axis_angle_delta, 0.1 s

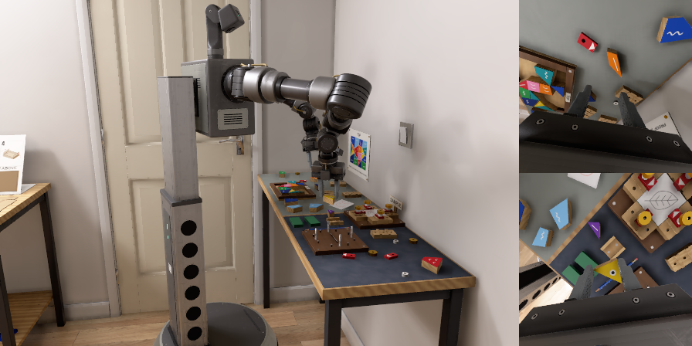R 337 -360 115, 16 14 -98, 66 -75 0, 44. L 618 153 96, -6 -33 -94, 99 -17 0, 49. Base. Camera -476 -1504 527, 41 88 -23, 90 -43 -1

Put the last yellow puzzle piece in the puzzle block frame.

right position: 2.3 5.5 0.1; rotation: 0.00 0.00 1.00 8.5; gripper: 4.0
left position: 0.4 0.2 0.0; rotation: -0.55 -0.43 0.72 0.7
base: 0.0 0.0 0.0
